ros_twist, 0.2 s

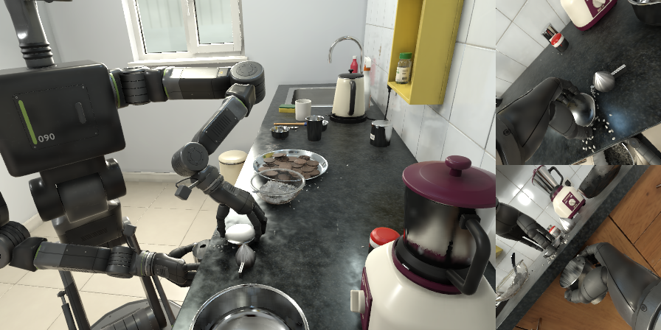R 364 220 854, 3 100 -9, 100 -3 0, 68, tips 16 5 124, 21 88 125, 4 89 125, -12 89 121, -28 89 109. L 432 283 928, 0 3 -100, -73 -69 -2, 72, tips 14 -2 124, 22 -89 125, 4 -89 125, -13 -82 121, -28 -84 109. Camera 980 -40 1410, -76 50 -42, 57 82 -6

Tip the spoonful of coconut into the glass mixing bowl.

right_twist: {linear: {x: -0.001, y: 0.001, z: 0.000}, angular: {x: 0.00, y: 0.00, z: 0.00}}
right_gripper: {position: 0.053}
right_thumb: {thumb_x: 0.000, thumb_y: 0.000, thumb_z: 0.000}
right_index: {index_x: 0.000, index_y: 0.000, index_z: 0.000}
right_middle: {middle_x: 0.000, middle_y: 0.000, middle_z: 0.000}
right_ring: {ring_x: 0.000, ring_y: 0.000, ring_z: 0.000}
right_little: {little_x: 0.000, little_y: 0.000, little_z: 0.000}
left_twist: {linear: {x: -0.024, y: 0.032, z: 0.008}, angular: {x: 0.00, y: 0.00, z: -0.28}}
left_gripper: {position: 0.057}
left_thumb: {thumb_x: 0.000, thumb_y: 0.000, thumb_z: 0.000}
left_index: {index_x: 0.000, index_y: 0.000, index_z: 0.000}
left_middle: {middle_x: 0.000, middle_y: 0.000, middle_z: 0.000}
left_ring: {ring_x: 0.000, ring_y: 0.000, ring_z: 0.000}
left_little: {little_x: 0.000, little_y: 0.000, little_z: 0.000}
